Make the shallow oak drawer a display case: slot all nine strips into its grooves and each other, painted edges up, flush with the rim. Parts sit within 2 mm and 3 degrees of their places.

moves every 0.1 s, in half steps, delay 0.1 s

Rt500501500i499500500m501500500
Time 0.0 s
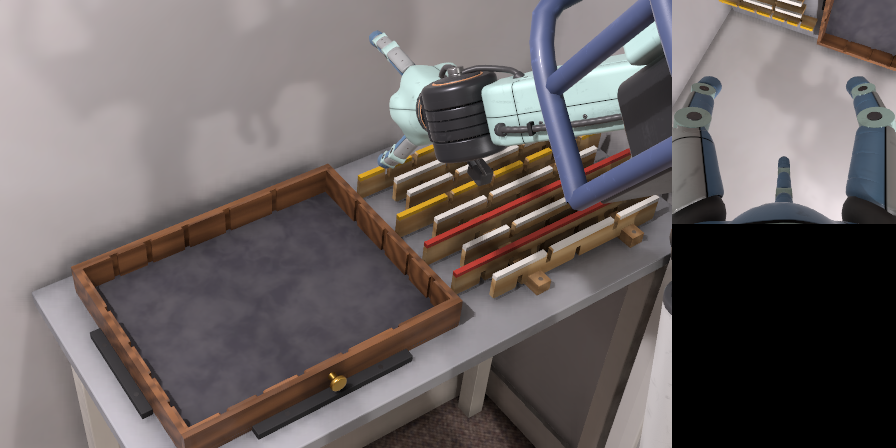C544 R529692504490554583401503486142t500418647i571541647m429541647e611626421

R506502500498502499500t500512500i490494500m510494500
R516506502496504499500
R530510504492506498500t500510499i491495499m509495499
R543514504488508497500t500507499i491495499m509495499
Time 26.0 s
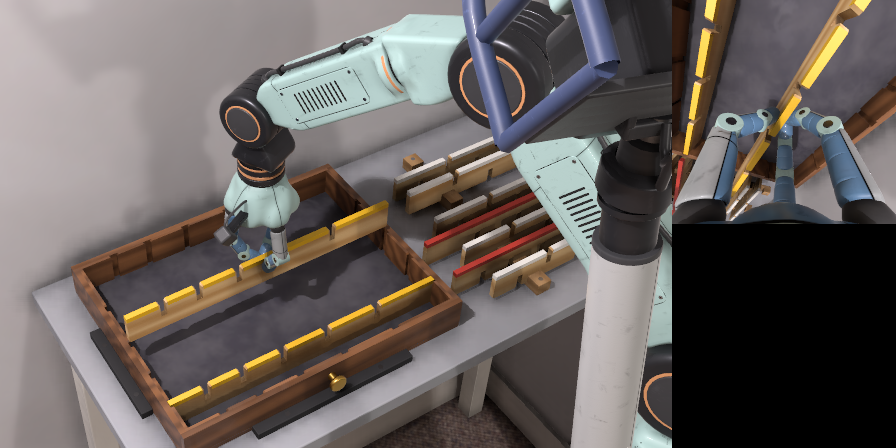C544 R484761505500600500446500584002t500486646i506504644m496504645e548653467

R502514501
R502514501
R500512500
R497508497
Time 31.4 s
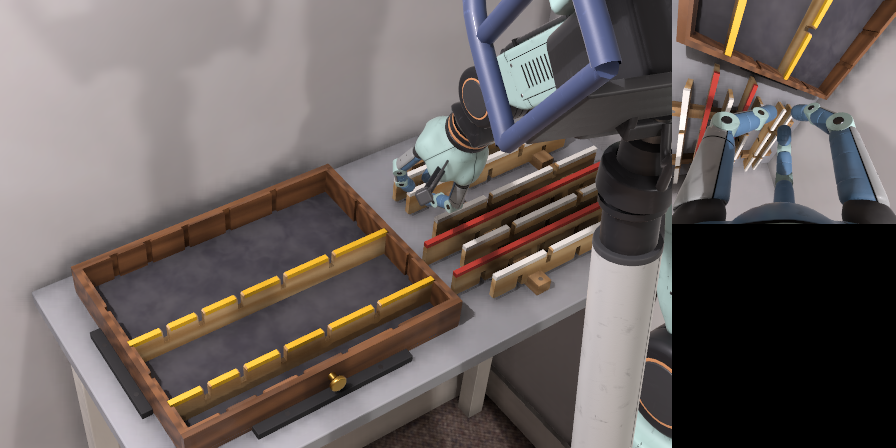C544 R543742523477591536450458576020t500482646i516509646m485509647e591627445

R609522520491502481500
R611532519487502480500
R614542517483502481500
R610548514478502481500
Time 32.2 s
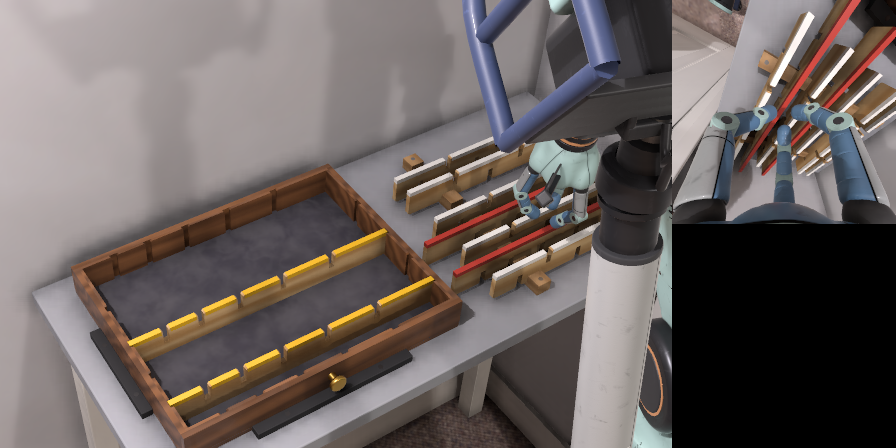C544 R586761529498600507445493583020t500482646i516509646m485509647e591634465

R524536505483500495500
hold
hold
R499500498
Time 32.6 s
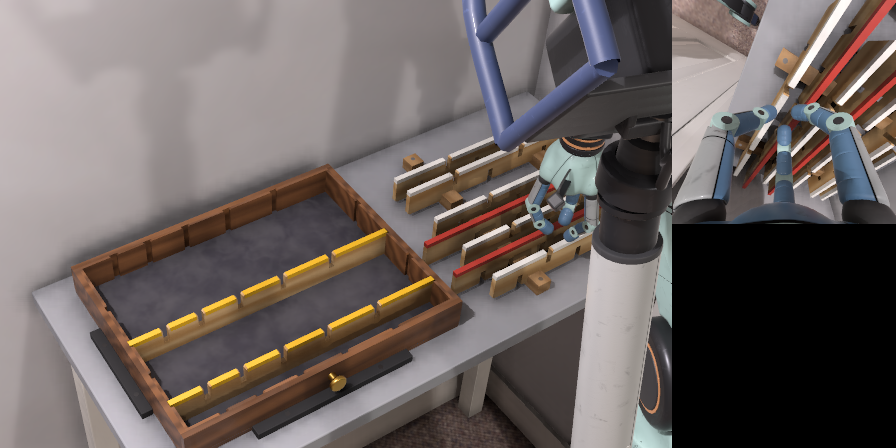C544 R589765529500600500445500583020t500482646i516509646m485509647e591637471

R500504500
R500520500
R502534499
R502534501
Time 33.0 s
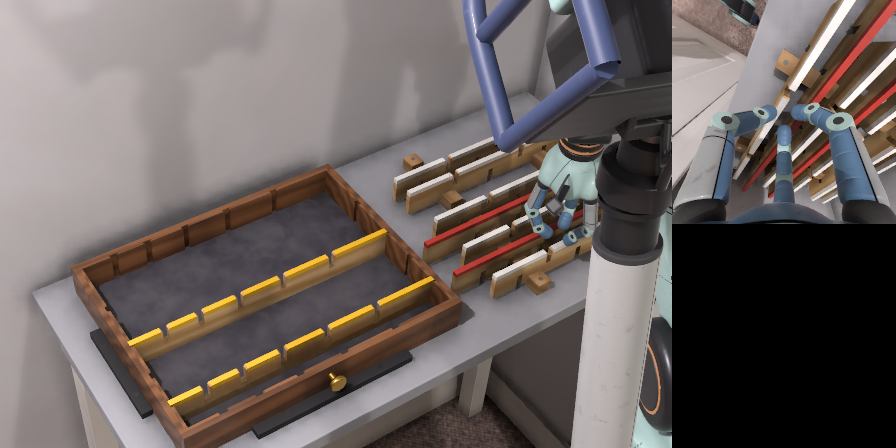C544 R589768529500600500445500583020t500482646i516509646m485509647e591638473

R500528500t500504500i496498500m504497500
R500518500
R500510500t500504500i496498500m504497500
Ri496497500m505497500
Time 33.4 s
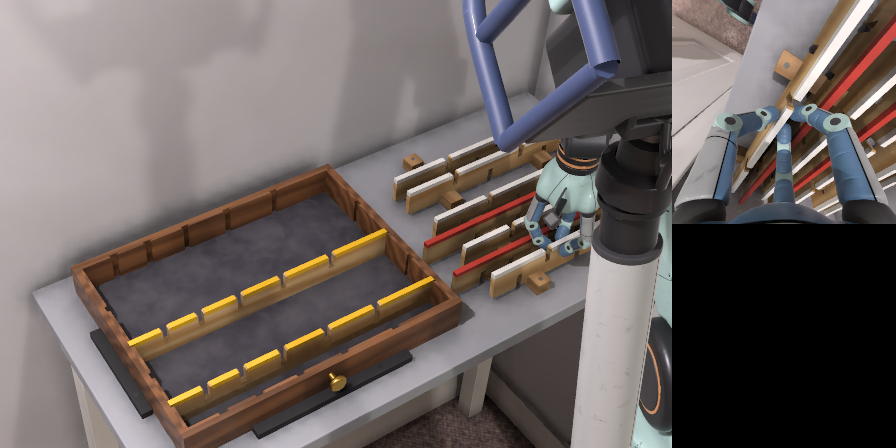C544 R590774529500600500445500583013t500485646i513508647m488507647e591640477

Rt500499500i496497500m505497500
Ri495497500m505497500
Ri495497500m506496499
Ri495497500m501499499
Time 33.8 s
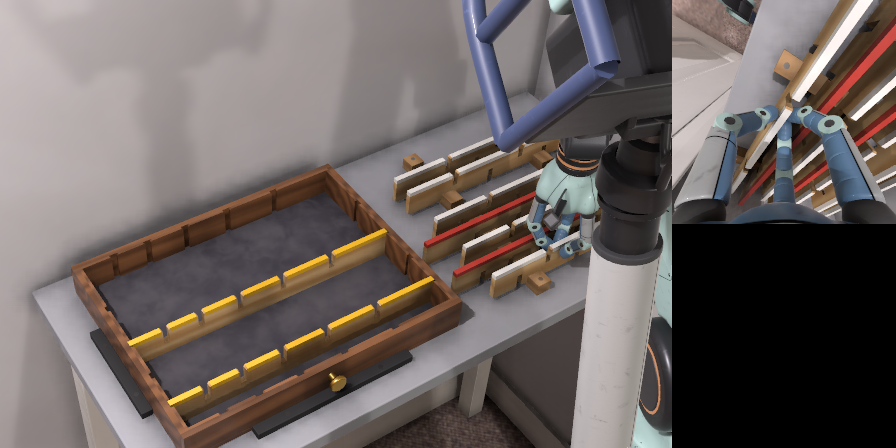C544 R589774529500600500445500583008t500483647i508505647m492505648e591640477

Rt500506498i494496496m507496496
Rt500517492i482489486m519488486
Rt500526485i472483474m530482474
Rt500528482i469482470m532481469
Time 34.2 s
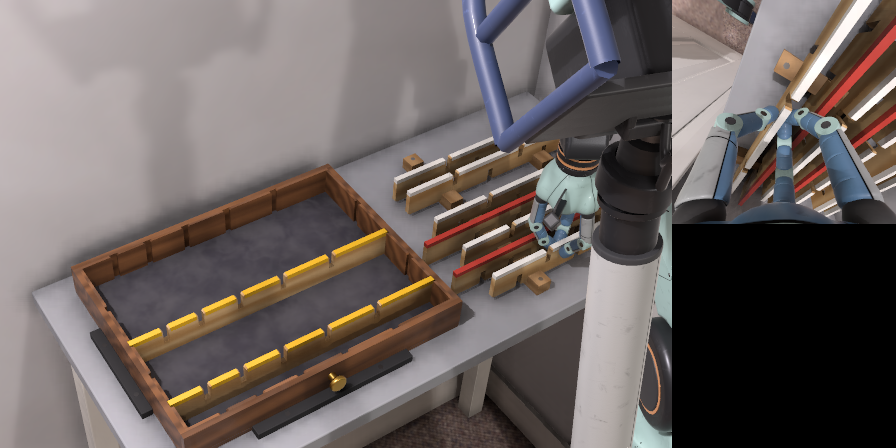C544 R589774529500600500445500583002t500485646i505504646m495504646e590640477

R500490500i469482471
R500478500m531481470
R500466500
R500454500t500526483
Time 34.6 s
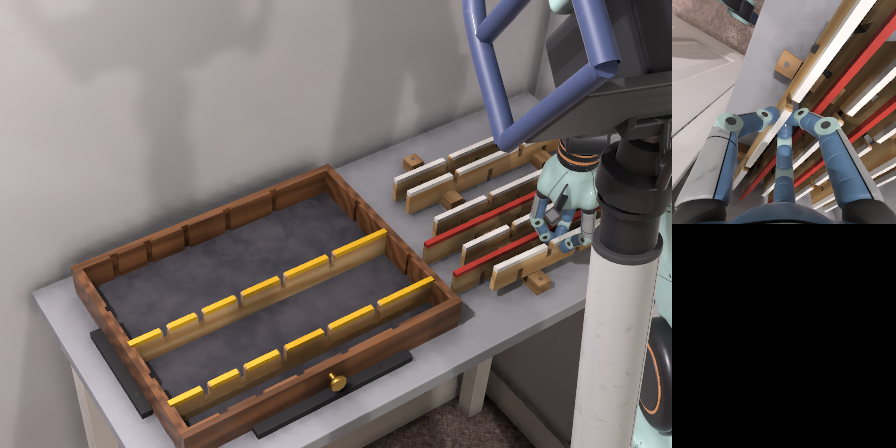C544 R589771529500600500445500583002t500486646i505504645m495504646e591639476

R500444500
R498444499
R485460494500496500500
R466478486500490500500
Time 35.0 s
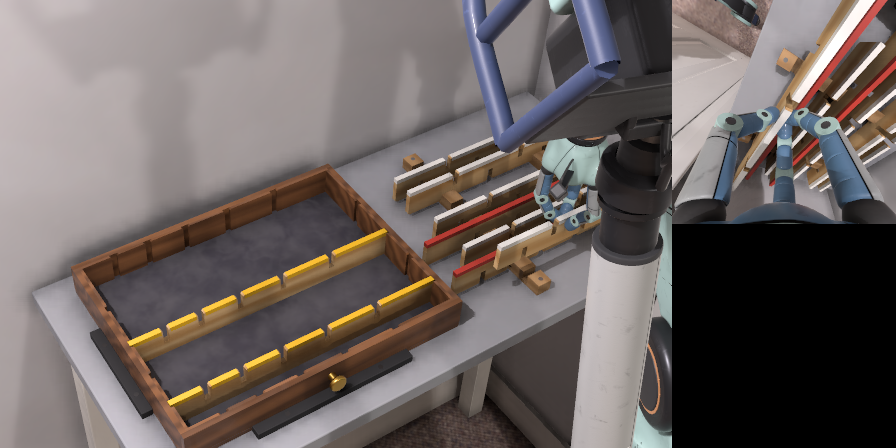C544 R588759528500600500444500583002t500486646i505504645m495504646e591634466

R446488479500482500500
R431490472500476500500
R412490465500470500500
R397490459499466502500
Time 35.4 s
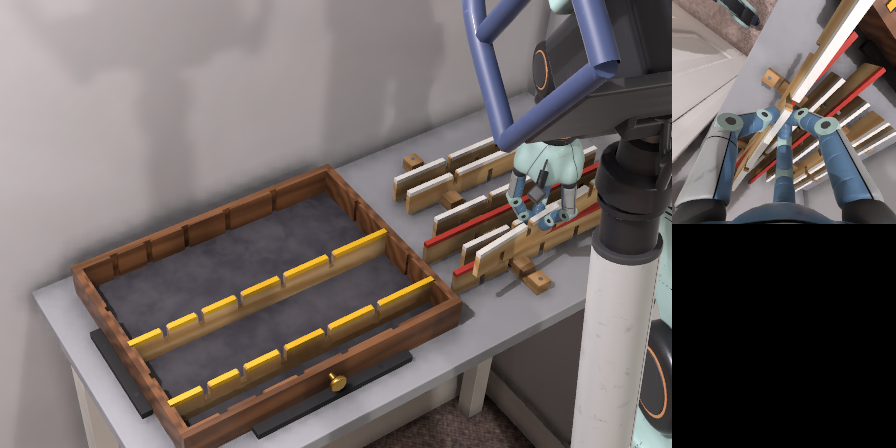C544 R573756522501600501430500572002t500486646i505504645m495504646e588633461

R392492457499464502500
R390494457499462502500
R389494459499462502500
R389496459499462502500
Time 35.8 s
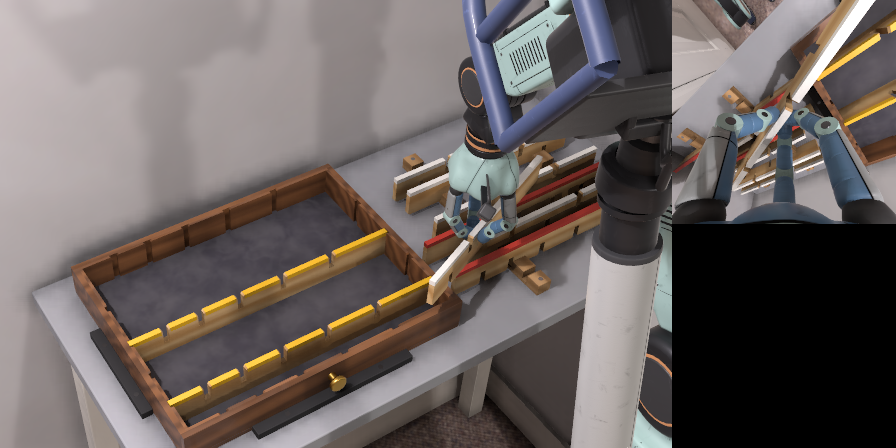C544 R549754513500600501413500550002t500486646i505504645m495504646e583632457

R388498456499462502500
R390498457499462502500
R388498456499462502500
R388502456499462502500
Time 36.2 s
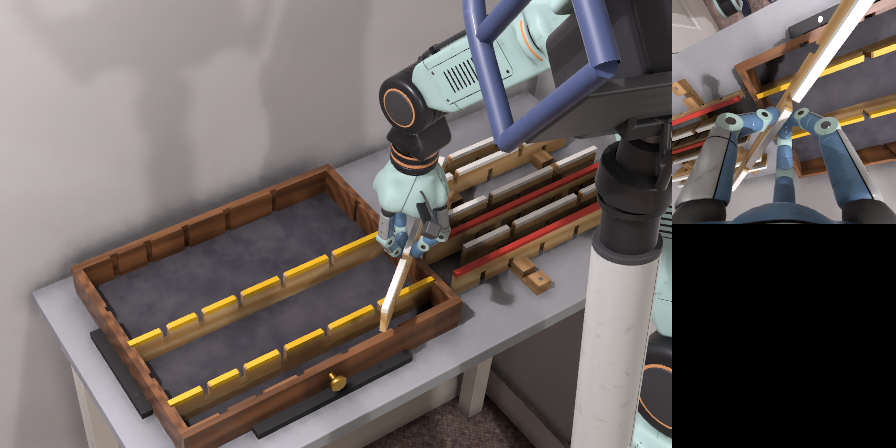C544 R525754503500600501403500523002t500486646i505504645m495504646e574635457

R387504458499462502500
R389504459499464504500
R390504457499462504500
R389506459501462502500
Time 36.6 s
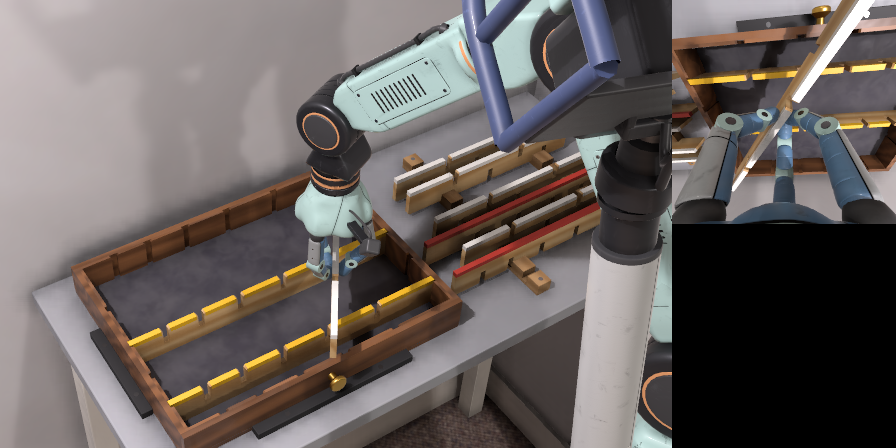C544 R501755493499600501400499494002t500486646i505504645m495504646e562640458

R389508459501464502500
R390508457499464502500
R390510457499462502500
R390512457501462502500
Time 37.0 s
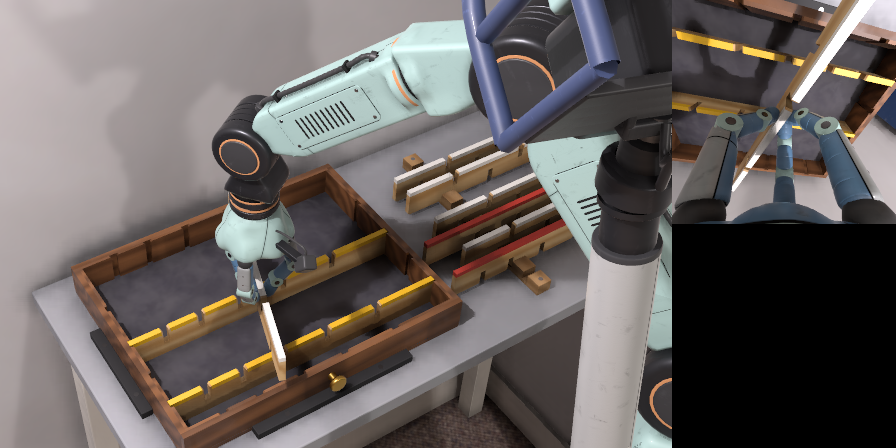C544 R480756485499600501404499470002t500486646i505504645m495504646e551646457

R404512463501468502500
R423512470499474502500
R441512479499480502500
R458512486501486502500
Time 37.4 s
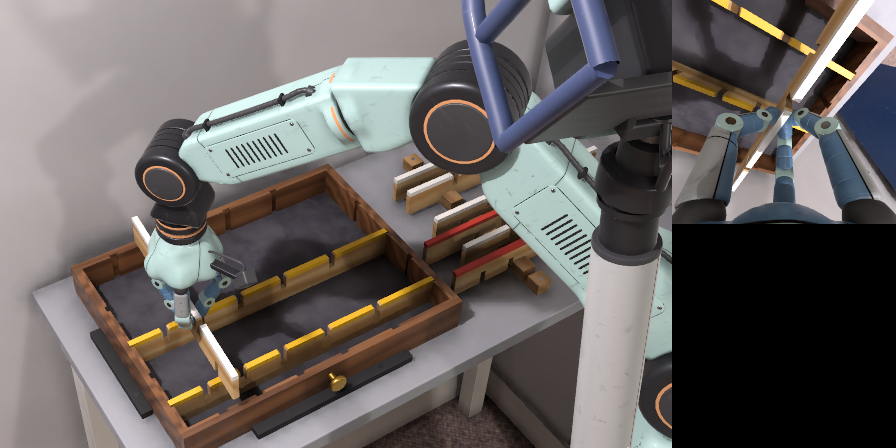C544 R459759476499600501415499448002t500486646i505504645m495504646e536659455

R479508492
hold
hold
hold
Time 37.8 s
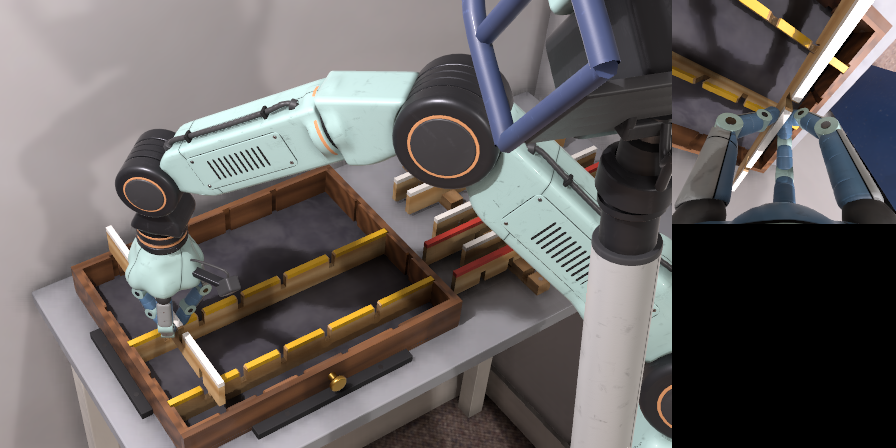C544 R456760475498600502416499446002t500486646i505504645m495504646e534661454

R500504500
R500508500502500501500
R500512500
R498514499
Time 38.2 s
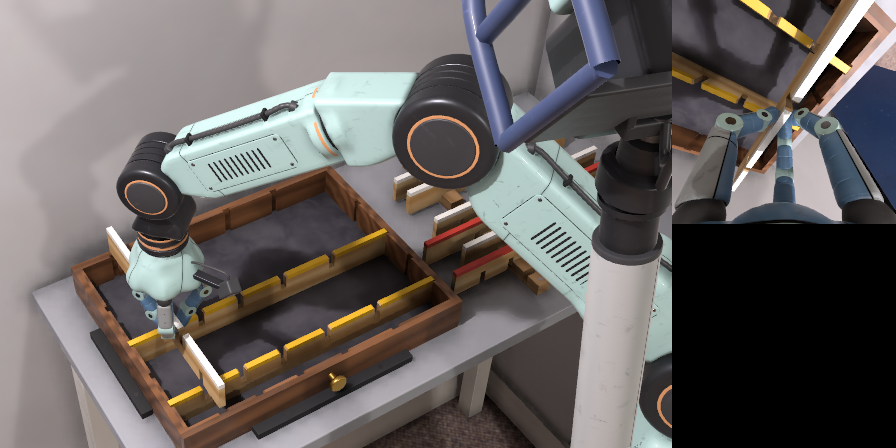C544 R456762475497600502416499446002t500486646i505504645m495504646e534661454

R498516499
R500514500
R503508497
R504504495
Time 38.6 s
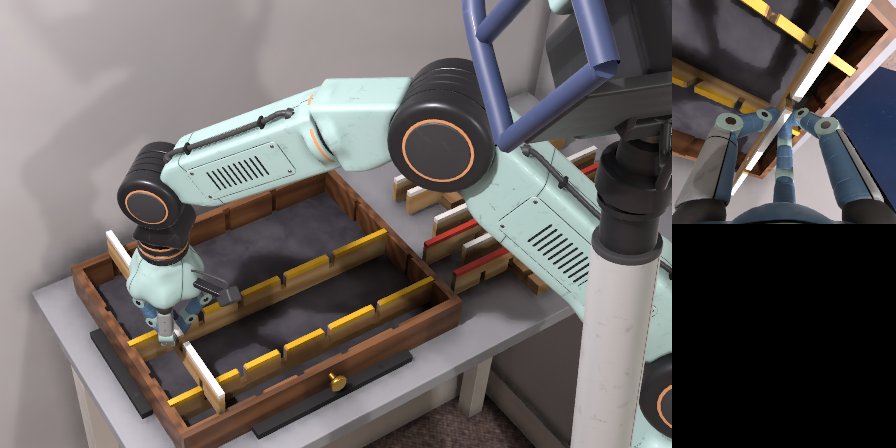C544 R456765475497600502416499446002t500486646i505504646m495504646e533662454

R501502496
R501504498
R500506500
R500506500
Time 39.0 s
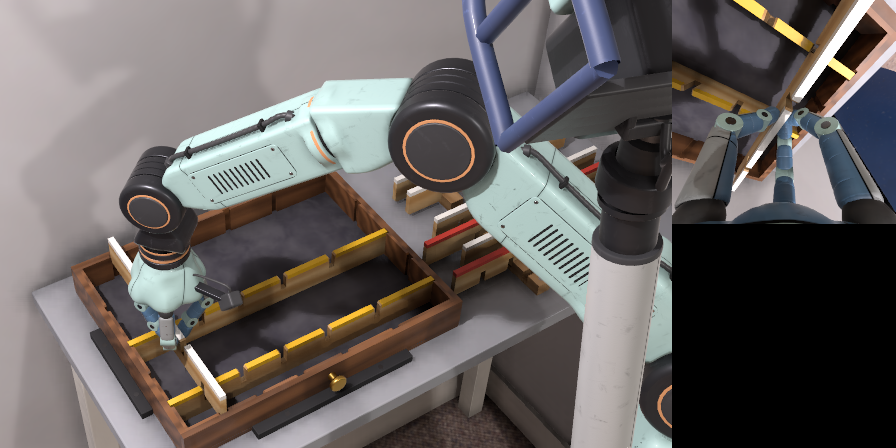C544 R456766474497600502416499446002t500486646i505504645m495504646e533662454

R500504500
hold
hold
R499502504
R496504505
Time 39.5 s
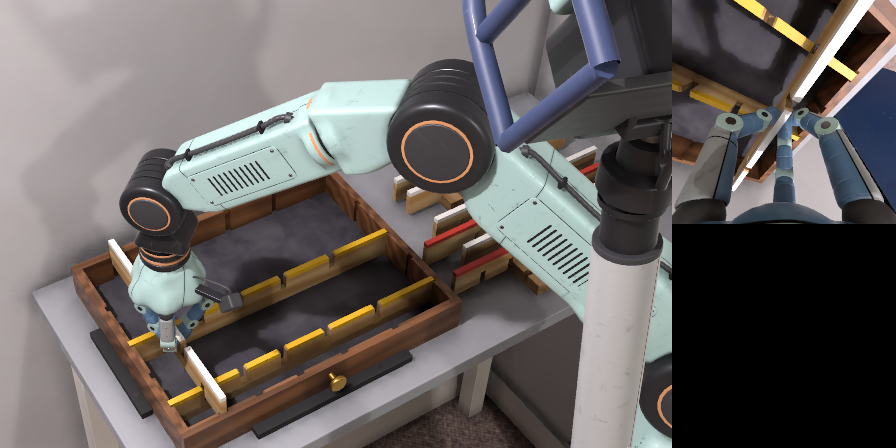C544 R456766474497600502416499446002t500486646i505504645m495504646e533662454

R497508503
R499510502
R500508500
R501506496
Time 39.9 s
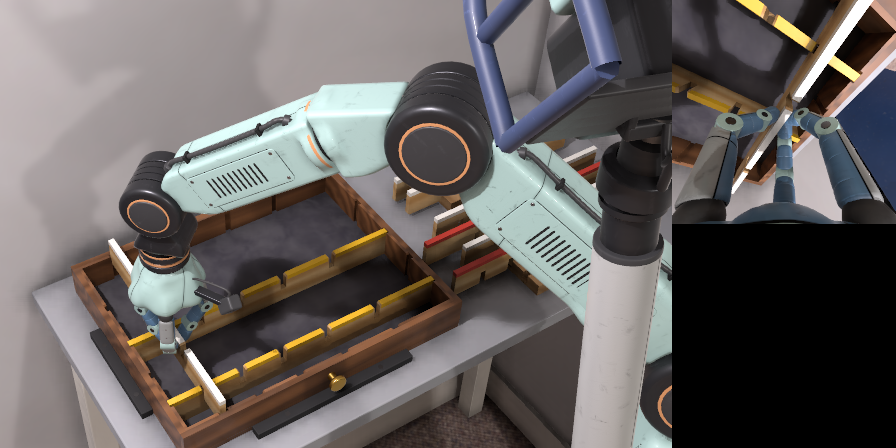C544 R456768475497600502416499446002t500486646i505504646m495504646e532663455

R501506496
R501508498
R500508500
R500508500
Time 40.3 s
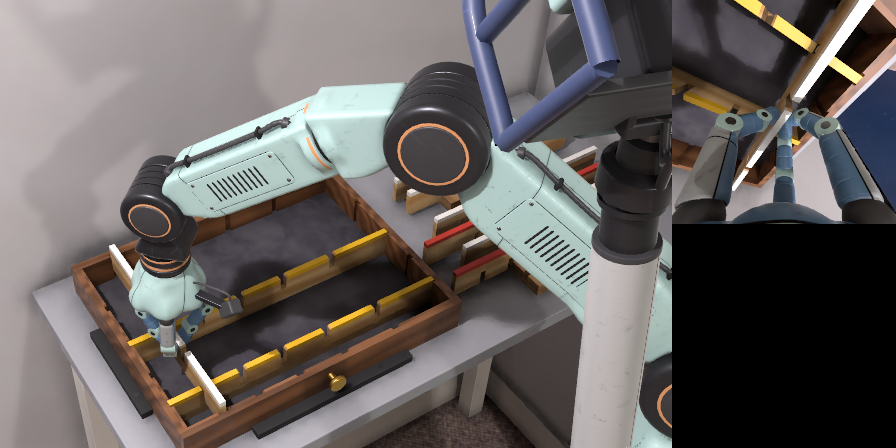C544 R456769474497600502416499446002t500486646i505504645m495504646e532664455

R499506502
R499506504
R497508503
R497508503
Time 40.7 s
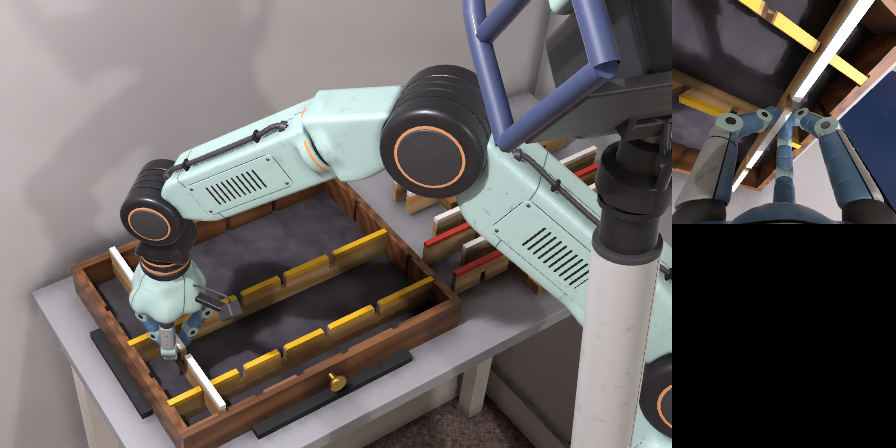C544 R456771475498600502416499446002t500486646i505504645m495504646e531665455

R499510504
R499510502
R499510502
R500510500
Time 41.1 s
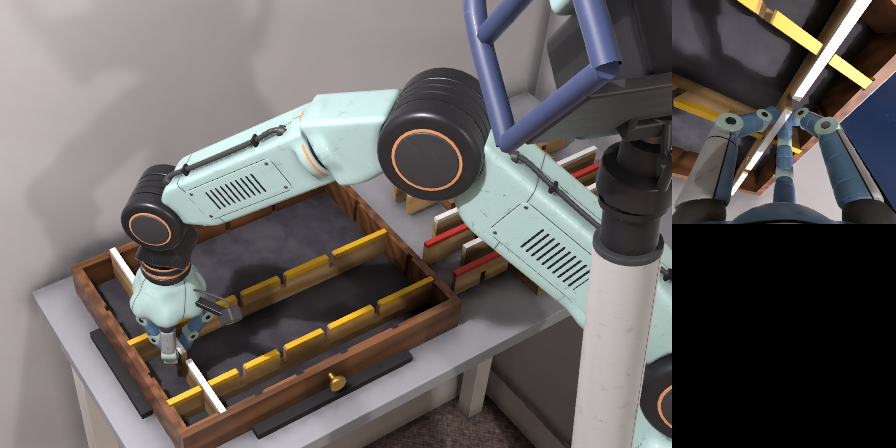C544 R456773475497600502416499446002t500486646i505504646m496504646e530665455

R500512500
R500510500t500520489i476485480m525485480
Rt500507497i491495495m509494495
R500506500t500499500i501500500m499500500
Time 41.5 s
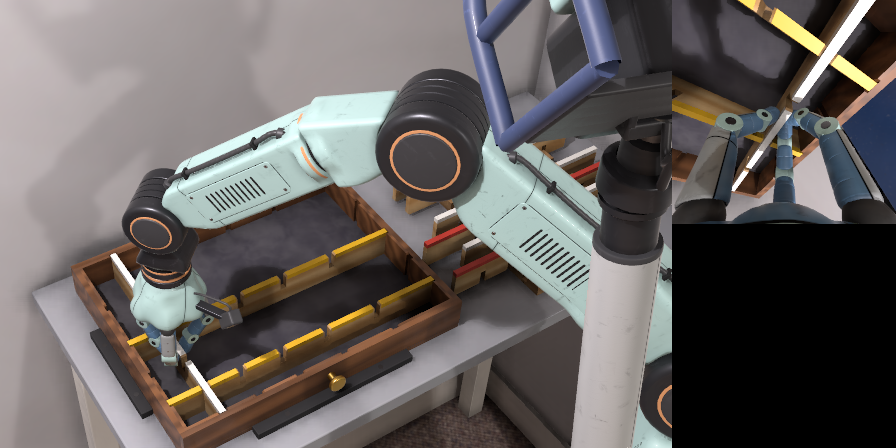C544 R456774475497600503416499446002t500486646i505504646m495504646e530666455

Rt500497500i503501500m497501500
Rt500495500i504502500m496502500
Rt500494500i507504500m491504500
Rt500495500i509504500m490505500
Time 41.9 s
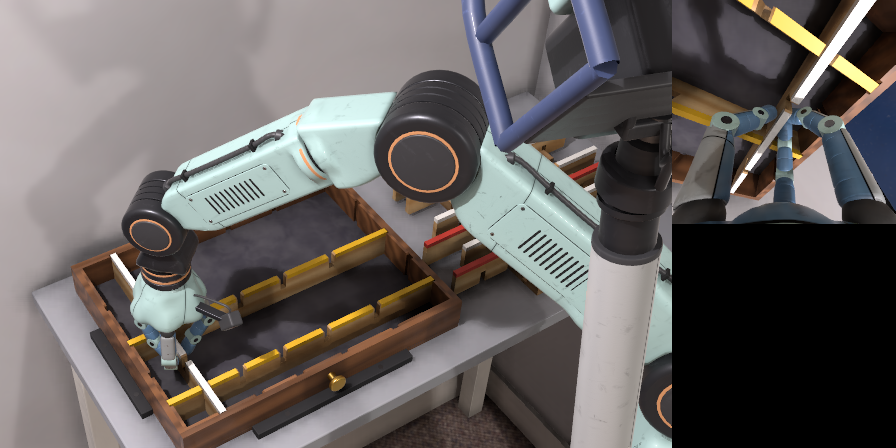C544 R456775475498600502416499446012t500480646i510506646m492506646e530666455

R499498502t500500501i506503500m489505500
R497488503t500503501m488505502
R497476503t500504500m487504503
R498462501m488503504
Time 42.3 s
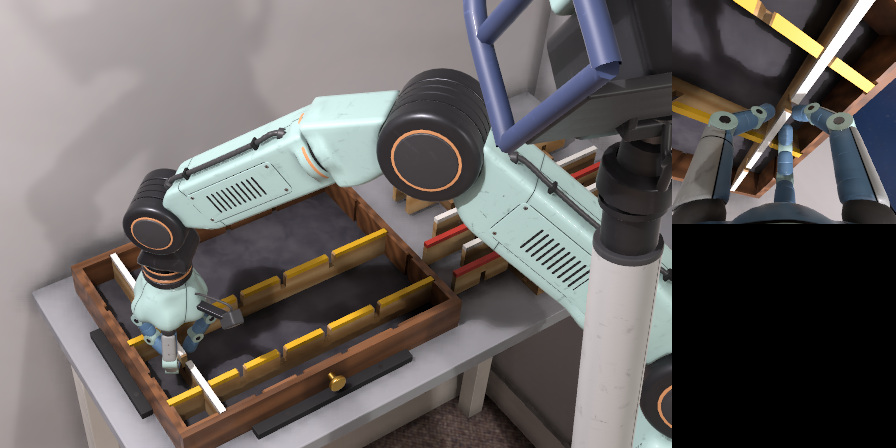C544 R456772475497600503416499446022t500481647i516509646m483510646e531665455

R502454501m498500502
R514450508504504509500m504499500
R528452518505510518500m505498499
R545450531506514522500
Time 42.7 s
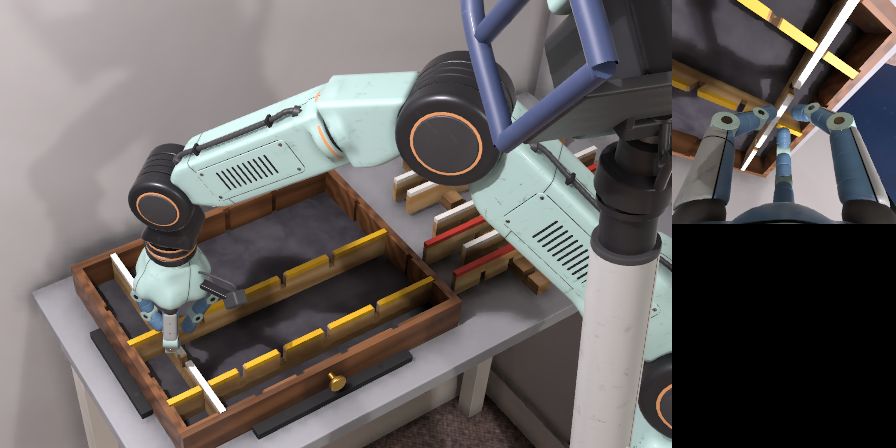C544 R458763476493600504415496447023t500482646i516509646m481510647e535660454

R559452541508520523500
R575456550509526521500m501500500
R588456556507530521500m501500500
R593460559505530520500
